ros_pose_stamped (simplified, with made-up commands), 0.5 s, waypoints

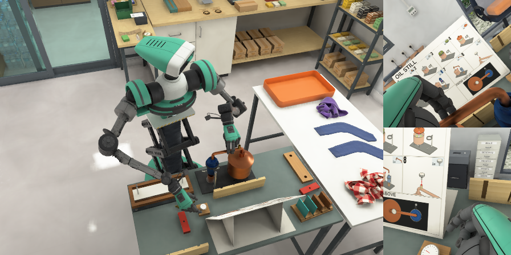R 589 -142 73, 15 62 -77, 97 -25 -1, 41, tips 15 8 125, 15 85 125, 6 43 74, -10 40 66, -21 39 59. L 472 109 243, 22 -6 -97, -94 26 -23, 11, tips 14 -33 124, 23 -59 125, 6 -59 126, -10 -43 56, -22 -42 51. Base. Camera 1293 -583 1466, -61 35 -71, 49 87 1
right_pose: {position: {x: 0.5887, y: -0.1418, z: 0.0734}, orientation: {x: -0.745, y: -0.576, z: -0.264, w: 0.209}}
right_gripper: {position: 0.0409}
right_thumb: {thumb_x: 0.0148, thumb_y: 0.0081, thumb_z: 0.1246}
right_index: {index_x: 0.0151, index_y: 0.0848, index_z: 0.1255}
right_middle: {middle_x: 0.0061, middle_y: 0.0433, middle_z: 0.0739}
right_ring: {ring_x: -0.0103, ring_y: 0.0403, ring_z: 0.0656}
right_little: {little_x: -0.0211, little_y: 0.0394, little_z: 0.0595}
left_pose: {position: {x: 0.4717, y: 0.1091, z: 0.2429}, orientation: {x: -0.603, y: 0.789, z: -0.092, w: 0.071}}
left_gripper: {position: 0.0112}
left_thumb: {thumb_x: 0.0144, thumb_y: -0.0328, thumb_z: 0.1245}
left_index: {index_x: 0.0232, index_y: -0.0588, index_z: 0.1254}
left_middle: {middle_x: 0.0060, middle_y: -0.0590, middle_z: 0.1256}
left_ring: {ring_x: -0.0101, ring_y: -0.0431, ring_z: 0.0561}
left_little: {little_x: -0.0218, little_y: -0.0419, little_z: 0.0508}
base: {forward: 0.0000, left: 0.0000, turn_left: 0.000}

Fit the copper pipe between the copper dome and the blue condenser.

right_pose: {position: {x: 0.5941, y: -0.1177, z: 0.0431}, orientation: {x: -0.745, y: -0.576, z: -0.264, w: 0.209}}
right_gripper: {position: 0.0300}
right_thumb: {thumb_x: 0.0148, thumb_y: 0.0145, thumb_z: 0.1246}
right_index: {index_x: 0.0151, index_y: 0.0747, index_z: 0.1255}
right_middle: {middle_x: 0.0066, middle_y: 0.0432, middle_z: 0.0734}
right_ring: {ring_x: -0.0104, ring_y: 0.0403, ring_z: 0.0650}
right_little: {little_x: -0.0208, little_y: 0.0394, little_z: 0.0591}
left_pose: {position: {x: 0.4694, y: 0.1107, z: 0.2570}, orientation: {x: -0.603, y: 0.789, z: -0.092, w: 0.070}}
left_gripper: {position: 0.0189}
left_thumb: {thumb_x: 0.0143, thumb_y: -0.0287, thumb_z: 0.1247}
left_index: {index_x: 0.0233, index_y: -0.0624, index_z: 0.1257}
left_middle: {middle_x: 0.0061, middle_y: -0.0625, middle_z: 0.1259}
left_ring: {ring_x: -0.0105, ring_y: -0.0426, ring_z: 0.0559}
left_little: {little_x: -0.0211, little_y: -0.0411, little_z: 0.0513}
